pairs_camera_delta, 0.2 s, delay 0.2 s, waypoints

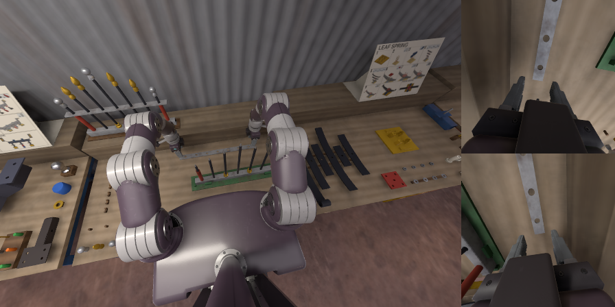R 135 -85 991, 0 49 87, -18 -86 48, 53. L -308 -14 954, 0 48 88, 18 86 -48, 53. Base. Camera 906, 0 -48 -88

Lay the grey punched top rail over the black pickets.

R: position x=+0 y=+22 z=+39 rotation rx=+0.2 ry=+0.2 rz=+0.2 | L: position x=+0 y=+22 z=+39 rotation rx=+0.1 ry=-0.2 rz=-0.1 | base forward=+0 left=+0 turn_left=+0.0
